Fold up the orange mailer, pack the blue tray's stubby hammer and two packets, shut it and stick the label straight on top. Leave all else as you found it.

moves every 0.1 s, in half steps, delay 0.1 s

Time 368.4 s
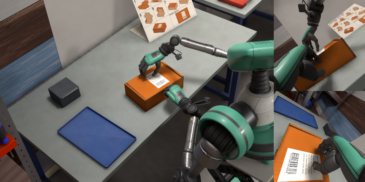C545 R495816589477597492409476467034t516523624i521572625m504572626r488573621l472575610e605788579 L520827566462570561537572441010t515471625i515435625m506457574r490460566l478461559e529826439

R524508472
R524508472t501495501
R526508472
R524508470t501494501
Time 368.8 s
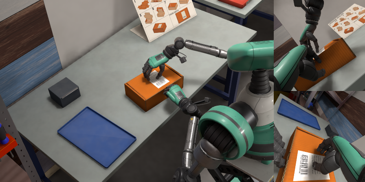C545 R499816583477597492409476467035t515523624i521572625m504572626r488573621l472575610e611791580 L520827566462569561537572441010t515471625i515435625m506457574r490460566l478461559e529826439

R524510472500502500500
R524510470
R526510470t502494501
R524510472
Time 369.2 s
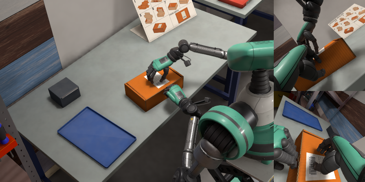C545 R504816577476597493408475468035t514522624i521572625m504572626r488573621l472575610e617793581 L520827566462569561537572441010t515471625i515436625m506457574r490460566l478461559e529826439

R517510483
R507510491
Rt503494501
hold
hold
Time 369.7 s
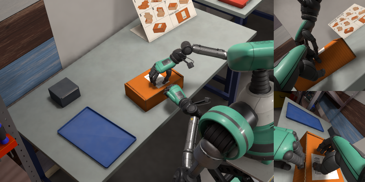C545 R506816574477597493408476468036t515521624i521572625m504572626r488573621l472575610e620794581 L520827566462569561537572441010t515471625i515436625m506457574r490460566l478461559e529826439

R502516498
L500500500
R502502500 L506498494
R502482502 L507494485
R513464511 L496486476498502500500
R526454522t499501500 L482474467
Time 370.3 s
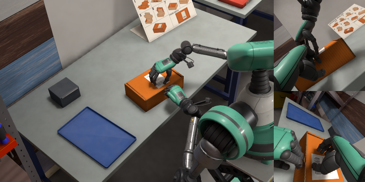C545 R507815574477597492408476468040t517518625i521572625m504572626r488573621l472575610e620794582 L521827564462570561537572441010t515471625i515436625m506457574r490460566l478461559e530826437

R545456539500500500500t498504499e536476519 L458462453496502498500
R560462552 L440456444496502496500e440458446
R566462559t499503499 L428450441496502496500e432444441
R566464559 L425450439494502496500
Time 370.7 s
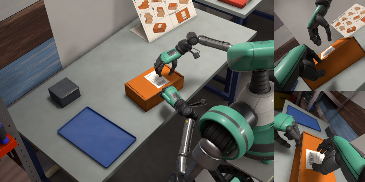C545 R515806582477597493408476468038t515520624i521572625m504572626r488573621l472575610e627790585 L513819555464571560537570439010t515471625i515436625m506457574r490460566l478461559e521821429

R566462559 L427448439494502496500
R568464559 L430450441494504496500
R568464559 L430450441494504496500
R562468556 L434452445e459398435
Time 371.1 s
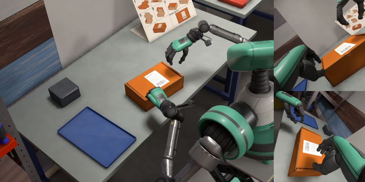C545 R530798594477597492408475468036t515521624i521572625m504572626r488573621l472575610e638786588 L497809542467575558537566435010t515471625i515436625m506457574r490460566l478461559e509806415

R539480535 L459470465498500498500e475430460
R515492513 L485488487e491474487
Le500498500
hold
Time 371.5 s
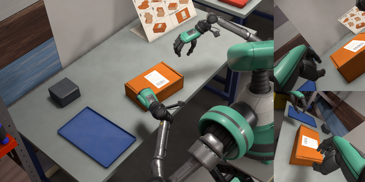C545 R539794602477597492408475468036t515521624i521572625m504572626r488573621l472575610e643784588 L489803534469576556537564433010t515471625i515436625m506457574r490460566l478461559e503791406

hold
hold
hold
hold
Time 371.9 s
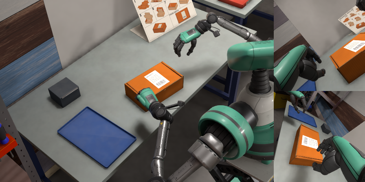C545 R538794602477597492408476468036t515521624i521572625m504572626r488573621l472575610e643783588 L488803534469576556538564433010t515471625i515436625m506457574r490460566l478461559e503791406

hold
hold
hold
hold
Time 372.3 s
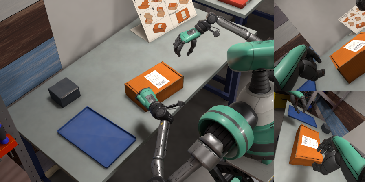C545 R538794602477597492408476468036t515521624i521572625m504572626r488573621l472575610e643783588 L488803534469576556538564433010t515471625i515436625m506457574r490460566l478461559e503791406

hold
hold
hold
hold
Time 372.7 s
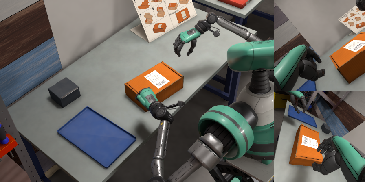C545 R538794602477597492408476468036t515521624i521572625m504572626r488573621l472575610e643783588 L488803534469576556538564433010t515471625i515436625m506457574r490460566l478461559e503791406

done
